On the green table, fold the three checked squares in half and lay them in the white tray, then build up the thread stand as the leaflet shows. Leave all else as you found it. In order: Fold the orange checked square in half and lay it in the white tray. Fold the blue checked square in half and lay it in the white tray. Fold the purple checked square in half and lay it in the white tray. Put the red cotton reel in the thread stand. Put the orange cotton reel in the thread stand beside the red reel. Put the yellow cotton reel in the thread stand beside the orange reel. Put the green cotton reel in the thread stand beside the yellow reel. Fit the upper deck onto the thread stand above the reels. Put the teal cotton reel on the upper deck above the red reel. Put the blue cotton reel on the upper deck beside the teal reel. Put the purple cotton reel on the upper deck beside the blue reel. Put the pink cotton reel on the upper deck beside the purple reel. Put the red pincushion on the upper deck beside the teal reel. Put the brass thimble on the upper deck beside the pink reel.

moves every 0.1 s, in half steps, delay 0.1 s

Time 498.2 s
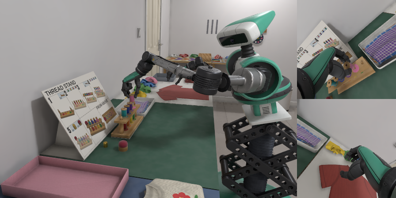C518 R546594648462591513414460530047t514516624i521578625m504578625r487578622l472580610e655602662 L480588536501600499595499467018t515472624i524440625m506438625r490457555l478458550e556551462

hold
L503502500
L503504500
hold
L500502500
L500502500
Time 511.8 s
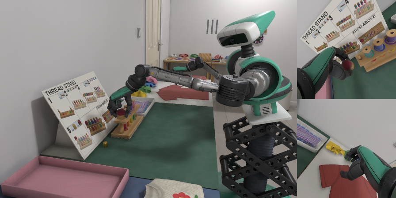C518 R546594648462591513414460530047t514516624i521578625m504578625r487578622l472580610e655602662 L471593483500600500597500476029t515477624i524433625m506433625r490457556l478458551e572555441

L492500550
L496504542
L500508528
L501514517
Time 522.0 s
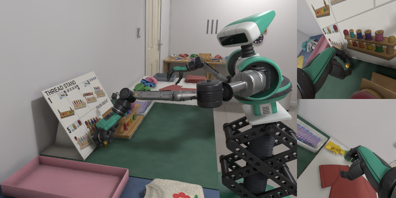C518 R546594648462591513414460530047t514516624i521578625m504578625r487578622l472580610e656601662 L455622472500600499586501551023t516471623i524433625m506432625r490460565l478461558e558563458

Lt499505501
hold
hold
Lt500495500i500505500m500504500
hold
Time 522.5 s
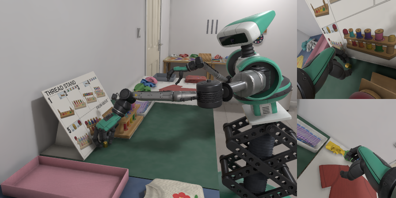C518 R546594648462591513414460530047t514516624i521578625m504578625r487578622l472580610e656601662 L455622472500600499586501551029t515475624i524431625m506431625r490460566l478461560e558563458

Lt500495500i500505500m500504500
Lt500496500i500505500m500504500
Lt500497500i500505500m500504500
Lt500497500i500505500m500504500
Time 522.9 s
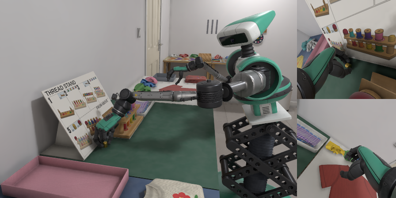C518 R546594648462591513414460530047t514516624i521578625m504578625r487578622l472580610e656601662 L455622472500600499586501551017t515469624i524438626m506437625r490460566l478461560e558563458

Lt500496500i500505500m500504500
Lt500496500i500506500m500504500
Lt500499500i500501500m501500500
Lt500495498i499503498m500502499r500500499l501500499
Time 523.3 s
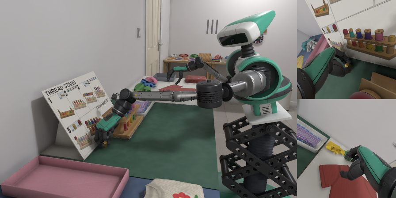C518 R546594648462591513414460530047t514516624i521578625m504578625r487578622l472580610e656601662 L455622472500600499586501551011t515467625i524443626m506440626r490460566l478461560e558563458

L500500500t501489496i499505497m500504497r500500497l501500497
Lt502485495i498507497m499506497
Lr500500497l501500497
Lm500506498r500500497l501500497
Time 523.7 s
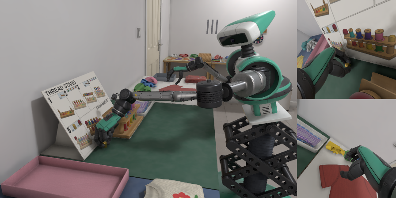C518 R546594648462591513414460530047t514516624i521578625m504578625r487578622l472580610e656601662 L455622472500600499586501551009t515465624i524443625m506440625r490460564l479461557e558563458

Lt501488496i499507498r500500497
Lr500500497l500500498
Lr500500497l500500498
hold
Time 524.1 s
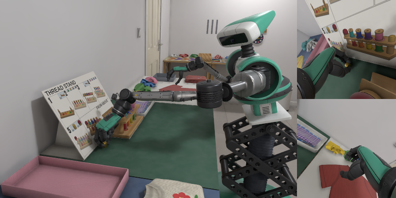C518 R546594648462591513414460530047t514516624i521578625m504578625r487578622l472580610e656601662 L455622472500600499586501551009t515465624i524443625m507440625r491460560l479461554e558563458

hold
L500490500r499499498l500499499
L500482500
L500472500
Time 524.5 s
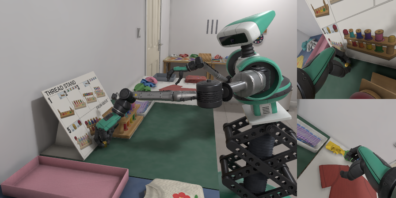C518 R546594648462591513414460530047t514516624i521578625m504578625r487578622l472580610e656601662 L455621472500600499586501551009t515465624i524443625m507440625r490460558l479460552e558563458

L503466500t502488496r500499499l500499499
L503454500
L503448500
L504438502499506498500r500498499l500499499
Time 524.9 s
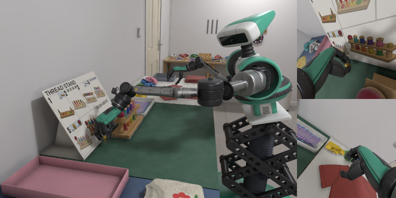C518 R546594648462591513414460530047t514516624i521578625m504578625r487578622l472580610e656601662 L455614472499600500586501551009t515465624i524443625m507440625r490459557l478459551e558561457

L508428504499512498500
L515418509502518499500e510468481
L520416515502518499500e515468480
L523430522500520500500e515476480
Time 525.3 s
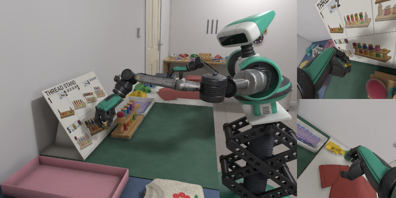C518 R546594648462592513414460530047t514516624i521578625m504578625r487578622l472580610e655602662 L457600473500600500590500544009t515465624i524443625m507440625r490457556l478458550e560557455

L524446527500522500500
L524464532502524499500
L524472539502526499500
L525480549500528500500
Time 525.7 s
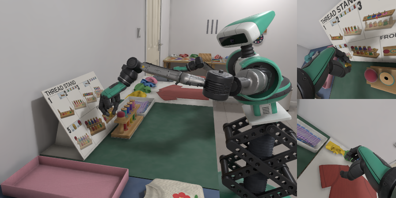C518 R546594648462591513414460530047t514516624i521578625m504578625r487578622l472580610e655602662 L462589479500600500596500529009t515465624i524443625m507440625r490457556l478458550e563553451

L526482554500530500500
L525486559500530500500
L526488561502528499500
L526492564502528499500
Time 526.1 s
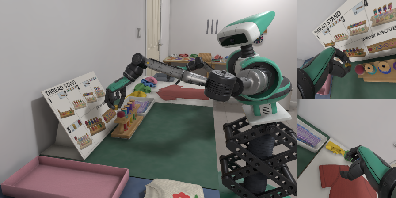C518 R546594648462591513414460530047t514516624i521578625m504578625r487578622l472580610e655602662 L467586490500600499600500509009t515465624i524443625m507440625r490457556l478458550e564553449

L525492562500528500500e498494504
L524496561500528500500e498492504
L522496559500528500500
L520504556502528499500
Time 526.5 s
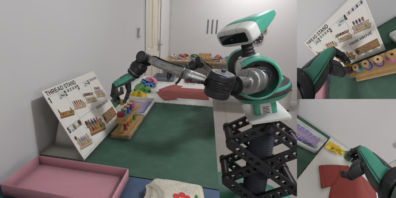C518 R546593648462591513414460530047t514516624i521578625m504578625r487578622l472580610e656601661 L472585502500600500600500490009t515465624i524443625m507440625r490457556l478458550e564552450

L517500559502528499500
L517500559500528500500
L518498560500528500500
L518500560500528500500
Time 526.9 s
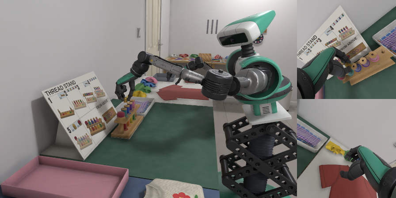C518 R546594648462592513414460530047t514516624i521578625m504578625r487578622l472580610e656601661 L475585514500600499596500471009t515465624i524443625m507440625r490457556l478458550e562553452

L516500561500528500500
L515502560500528500500
L515500560502528499500e486496521
L517500559501528502500
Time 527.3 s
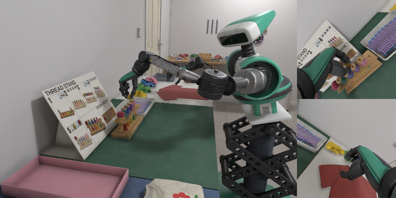C518 R546594648462591513414460530047t514516624i521578625m504578625r487578622l472580610e656601661 L478586527500600499588499453009t515465624i524443625m507440625r490457556l478458550e559553456

L517500559501526504500
L520508559500522510500
L520516556500516516500
L518520547501512517500
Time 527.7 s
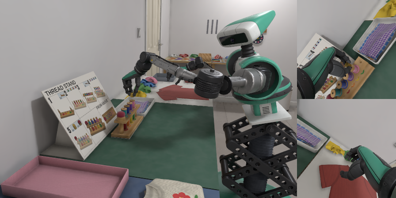C518 R546594648462591513414460530047t514516624i521578625m504578625r487578622l472580610e656601662 L481587539496600500579503438009t515465624i524443625m507440625r490457556l478458550e557553460

L515524537503512516500
L509524524502508512500
L504526512501504507500
L502526506
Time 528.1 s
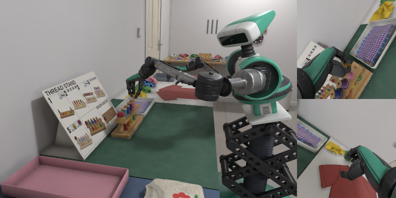C518 R546594648462591513414460530047t514516624i521578625m504578625r487578622l472580610e656601662 L483591545486599501574511433009t515465624i524443625m507440625r490457556l478458550e557556460

L501524502
hold
L502504499
hold
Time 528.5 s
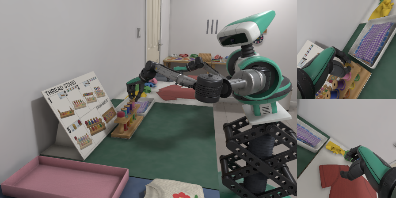C518 R546594648462591513414460530047t514516624i521578625m504578625r487578622l472580610e656601662 L484595546485599501573511433009t515465624i524443625m507440625r490457556l478458550e557558459

hold
hold
L500500500i498508497m499507497
L500502503
L500504503
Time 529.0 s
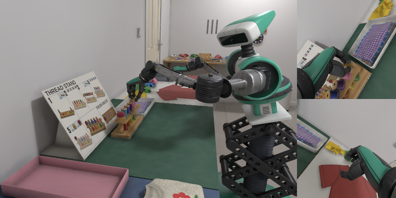C518 R546594648462591513414460530047t514516624i521578625m504578625r487578622l472580610e656601662 L484595546485599501573512433009t515465624i524443625m506441625r490457556l478458550e557558459

hold
L500504500
L500504500
L500504500e500494500
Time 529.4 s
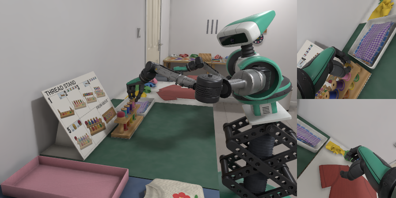C518 R546594648462591513414460530047t514516624i521578625m504578625r487578622l472580610e656601662 L484596546485599501573512433008t515465624i524443625m506441625r490457556l478458550e557558460

L502502499
L502502499
hold
L500504500
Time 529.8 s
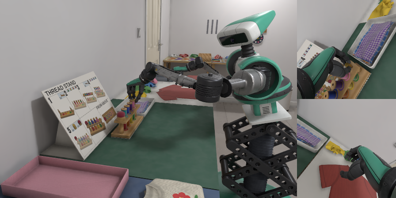C518 R546594648462591513414460530047t514516624i521578625m504578625r487578622l472580610e656601661 L484597546485599501573512433008t515465624i524443625m506441625r490457556l478458550e557558459

hold
L500504500
L500504500
L500508500
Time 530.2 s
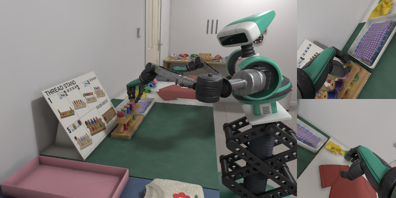C518 R546594648462591513414460530047t514516624i521578625m504578625r487578622l472580610e656601661 L484598546485599501573512433008t515465624i524443625m506441625r490457556l478458550e557558459

L500508500
L500506500
L502504499
L502506499
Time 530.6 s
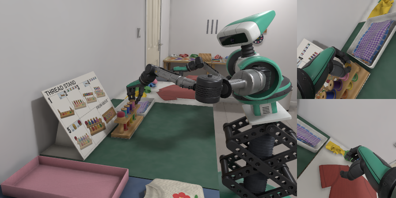C518 R546594648462591513414460530047t514516624i521578625m504578625r487578622l472580610e656601661 L483599546485599501573512433008t515465624i524443625m506441625r490457556l478458550e557559459

L500506500
L500504500
L500504500
hold
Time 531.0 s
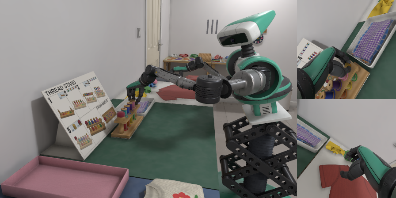C518 R546594648462591513414460530047t514516624i521578625m504578625r487578622l472580610e656601661 L484600546485599501573512433008t515465624i524443625m506441625r490457556l478458550e557559459

L500500500
hold
hold
hold
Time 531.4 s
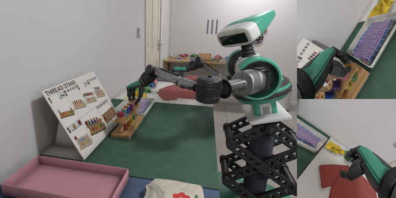C518 R546594648462591513414460530047t514516624i521578625m504578625r487578622l472580610e656601661 L484600546485599501573512433008t515465624i524443625m506441625r490457556l478458550e557559459

hold
Lt501488496
Lt500489497i499507498
Lt500495499i499503499m500503499
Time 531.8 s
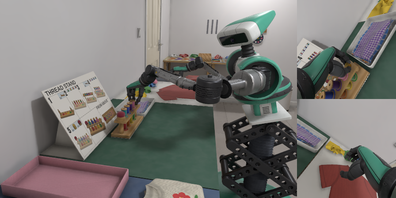C518 R546594648462591513414460530047t514516624i521578625m504578625r487578622l472580610e656601661 L484600546485599501573512433008t515465624i524443625m506441625r490457556l478458550e557559459

Lt501500500i500499500m500499500
Lt501501500
Lt500501500i500498500m500498500
Lt500502500i500498500m500498500
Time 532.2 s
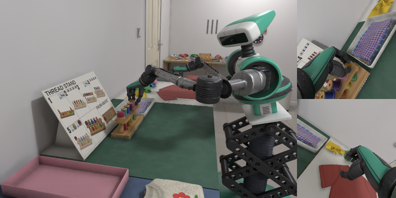C518 R546594648462591513414460530047t514516624i521578625m504578625r487578622l472580610e656601661 L484600546485599501573512433012t515467624i524441625m506439625r490457556l478458550e557559459

Lt500503500i500497500m500497500
Lt500508500i500490500m500492500r500502503l500501501
Lt500506500i500492500m500494500r500502506l501502505
Li500494500r500502506l500502504
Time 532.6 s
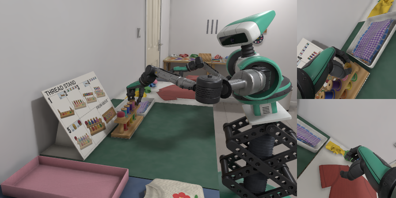C518 R546594648462591513414460530047t514516624i521578625m504578625r487578622l472580610e656601661 L484601546485599501573511433023t515472624i524435625m506434625r490459557l478459551e557559459

Lt500502500r500500503l501501506
Lm501499500r500500502
Lr500500502l501500504
Ll500500502
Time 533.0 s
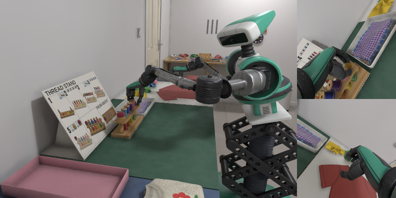C518 R546594648462591513414460530047t514516624i521578625m504578625r487578622l472580610e656601661 L484601546485599501573512433029t515475624i524431625m506431625r490459563l479460558e557559459

Lr500500502
Lr500500502
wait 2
L502488499
L502478499
L500462500
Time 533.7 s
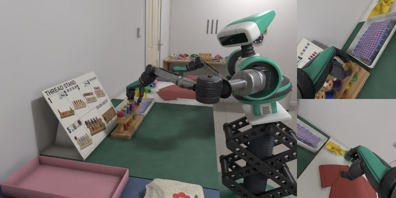C518 R546594648462592513414460530047t514516624i521578625m504578625r487578622l472580610e656601661 L484599546485599501573512433029t515475624i524431625m507431625r490460565l479461559e557559459

L501452502t500501500i500499500m500499500
L503442500
L510442497t500503500i500497500m500497500
L528450487t500506500i500494500m500494500
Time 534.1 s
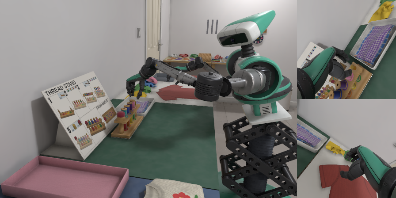C518 R546594648462591513414460530047t514516624i521578625m504578625r487578622l472580610e656601661 L484590546485599501574512433031t515476624i524430626m507430625r490460565l479461559e557556460

L546464478t500503500i500497500m500498500
L554476469t500507500i500494500m500494500
L552484463t500502500i500498500m500498500e533490455
L548490461t500507500i500493500m500493500
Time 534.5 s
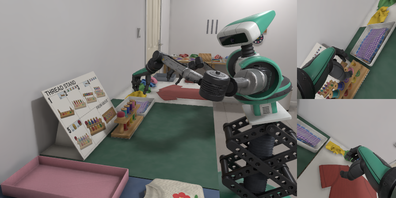C518 R546594648462591513414460530047t514516624i521578625m504578625r487578622l472580610e656601661 L493583541485599501573512433043t515482624i524424626m507424625r490460566l479461559e560554454

L548494461t500502500i500498500m500498500
L548494458t500507500i500494500m500494500
L549494455t500502500i500499500m500499500
L546496455t500507500i500493500m500493500
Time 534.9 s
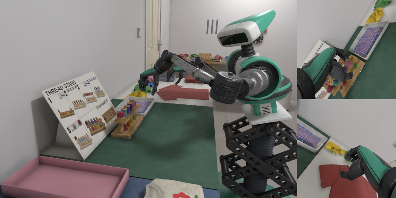C518 R546594648462592513414460530047t514516624i521578625m504578625r487578622l472580610e656601661 L502581533485599501573512433053t515487624i524419626m507419625r490460566l479461559e568554445

L541498459t500502500i500498500m500498500
L532498466t500507500i500493500m500493500
L522500477t500509500i500491500m500491500
L513500487
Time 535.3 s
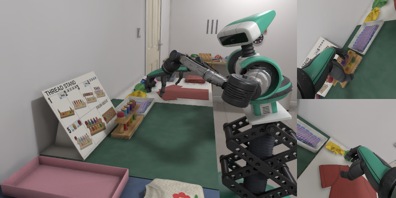C518 R546594648462591513414460530047t514516624i521578625m504578625r487578622l472580610e656601661 L510581525485599501573512433065t515493624i524413626m507413625r490460566l479461559e577554437

hold
hold
hold
hold
L528498493t500505500i500496500m499496500
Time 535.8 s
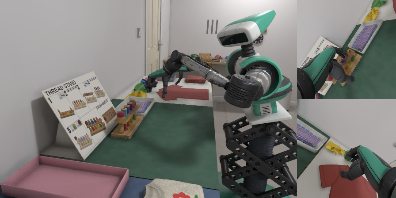C518 R546594648462591513414460530047t514516624i521578625m504578625r487578622l472580610e656601661 L511581524485599501573512433078t515499624i524407626m507407625r490460566l479461559e578554436

L555498489t500503500i500497500m499497500
L573496485t500507500i500493500m500492500
L574496486t500502500i499497500m500497500
L574496486t501507499i499494499m500493500
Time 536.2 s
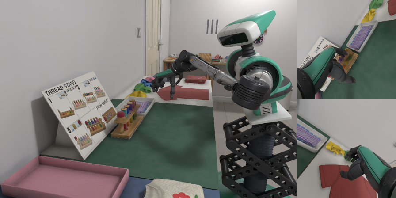C518 R546594648462591513414460530047t514516624i521578625m504578625r487578622l472580610e656601661 L521580522485599501573512433090t514506624i524400626m506401625r490460566l479461559e584554432

L570496487t501506499i500494499m500494500
L544496490m500494500
L517498496
hold
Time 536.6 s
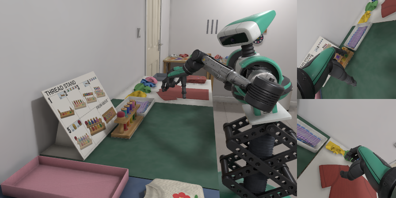C518 R546594648462591513414460530047t514516624i521578625m504578625r487578622l472580610e656601661 L533580520485599501573512433096t515512623i524395625m506394625r490460566l479461559e593554428

hold
L500500500
hold
hold
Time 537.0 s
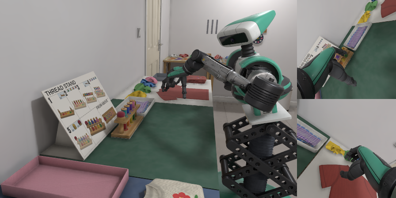C518 R546594648462591513414460530047t514516624i521578625m504578625r487578622l472580610e656601661 L532580520485599501573512433096t515512623i524396625m506394625r490460566l479461559e593554428

hold
hold
hold
hold
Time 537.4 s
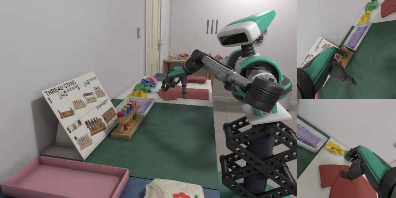C518 R546594648462591513414460530047t514516624i521578625m504578625r487578622l472580610e656601661 L532580520485599501573512433096t515512623i524396625m506394625r490460566l479461559e593554428

hold
hold
hold
hold
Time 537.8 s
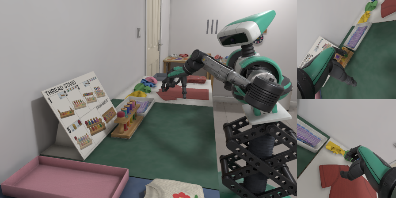C518 R546594648462591513414460530047t514516624i521578625m504578625r487578622l472580610e656601661 L532580520485599501573512433096t515512623i524396625m506394625r490460566l479461559e593554428

done
